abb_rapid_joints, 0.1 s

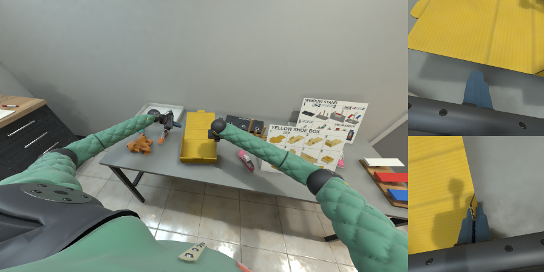R joints 57 12 -78 92 -144 80 57, 770 190 903, 40 14 -90, 33 -94 0, 2. L joints 23 60 -32 89 -83 46 -77, 810 490 896, 50 -56 -66, -87 -37 -34, 0. Torso joints 816. Base. Head 21 45. Camera 139 36 1578, 66 25 -71, 36 -93 0
T_ROB_R: MoveAbsJ [56.7,12.1,-78.3,92.4,-143.8,80.1,57.0], vmax, fine, tool0;
T_ROB_R: g_MoveTo 2.1;
T_ROB_L: MoveAbsJ [22.9,59.7,-32.5,89.1,-82.6,45.7,-77.0], vmax, fine, tool0;
T_ROB_L: g_MoveTo 0.0;
Set_torso [816.3];
Set_base [0.0,0.0,0.0];
Set_head [20.9,44.5];

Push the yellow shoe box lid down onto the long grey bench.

T_ROB_R: MoveAbsJ [56.5,13.0,-78.6,94.5,-146.2,79.3,58.2], vmax, fine, tool0;
T_ROB_R: g_MoveTo 0.0;
T_ROB_L: MoveAbsJ [26.4,55.0,-34.1,83.6,-84.0,46.7,-79.7], vmax, fine, tool0;
Set_base [-0.1,0.1,0.0];
Set_head [20.8,44.5];
